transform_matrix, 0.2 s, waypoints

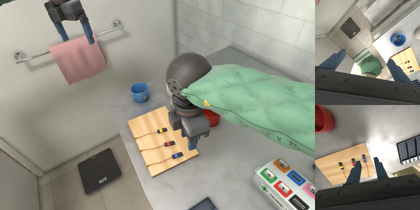R 651 -171 114, 0 0 -100, -75 -67 0, 34. L 825 283 271, 0 0 -100, 0 -100 0, 110. Camera 374 -254 542, 61 35 -71, 40 -91 -12
right matrix: 0.667 -0.745 -0.002 0.651 -0.745 -0.667 0.000 -0.171 -0.002 0.001 -1.000 0.114; gripper: 0.034
left matrix: 1.000 0.000 -0.002 0.825 0.000 -1.000 0.001 0.283 -0.002 -0.001 -1.000 0.271; gripper: 0.110

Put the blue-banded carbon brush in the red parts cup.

right matrix: 0.715 -0.699 0.000 0.648 -0.699 -0.715 0.002 -0.147 -0.001 -0.001 -1.000 0.084
left matrix: 1.000 0.000 -0.001 0.825 0.000 -1.000 0.001 0.283 -0.001 -0.001 -1.000 0.270
